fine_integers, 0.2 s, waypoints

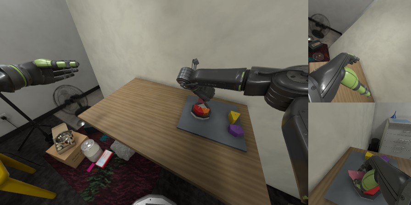R 592 -261 110, 54 -22 -81, -38 -93 -1, 13, tips 15 26 124, 15 64 125, 7 45 63, -10 42 56, -22 41 51. L 466 315 328, 66 -74 -9, -71 -66 23, 96, tips 15 12 123, 21 -106 124, 4 -106 125, -13 -107 122, -28 -104 102. Base. Camera 95 -6 457, 77 5 -63, 6 -100 -1
59231,-26106,11000,28342,-5617,9143,1331,1516,2623,12395,1506,6398,12535,666,4510,6331,-1028,4185,5616,-2173,4147,5141,46623,31498,32793,18312,-5778,15044,9600,1502,1196,12310,2111,-10563,12424,398,-10617,12530,-1256,-10691,12154,-2814,-10436,10223,0,0,0

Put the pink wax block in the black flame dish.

58522,-25140,10706,27580,-7425,8923,0,1706,4060,12026,1658,5128,12205,663,4513,6323,-1000,4170,5643,-2107,4073,5207,46615,31532,32758,18300,-5771,15031,9600,1501,1195,12310,2112,-10563,12425,398,-10616,12531,-1257,-10691,12154,-2815,-10436,10223,-6,19,-2
